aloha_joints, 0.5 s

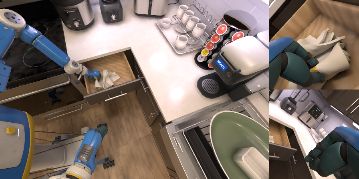R joints 39 68 -29 140 67 -47 22, 448 -56 1124, 24 35 -91, 51 75 42, 0, tips 9 43 121, 22 46 124, 3 52 126. L joints 23 90 -73 116 3 -31 97, 414 403 787, 0 -1 -100, -100 -7 0, 5, tips 15 -30 126, 21 -51 126, 4 -50 127. Torso joints 658. Base. Camera 552 -143 1609, 13 42 -90, 96 -28 0
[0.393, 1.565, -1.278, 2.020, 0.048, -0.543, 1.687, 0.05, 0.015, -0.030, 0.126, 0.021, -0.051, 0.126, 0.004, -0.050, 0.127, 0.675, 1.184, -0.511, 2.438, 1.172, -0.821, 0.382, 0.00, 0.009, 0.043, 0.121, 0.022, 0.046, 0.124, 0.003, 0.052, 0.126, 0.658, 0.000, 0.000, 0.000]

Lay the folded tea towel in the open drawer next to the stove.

[0.429, 1.560, -1.303, 2.010, 0.106, -0.541, 1.642, 0.01, 0.016, -0.032, 0.123, 0.021, -0.061, 0.125, 0.004, -0.067, 0.127, 0.674, 1.183, -0.512, 2.437, 1.171, -0.821, 0.381, 0.00, 0.008, 0.043, 0.120, 0.022, 0.046, 0.124, 0.004, 0.049, 0.125, 0.658, 0.000, 0.000, 0.000]
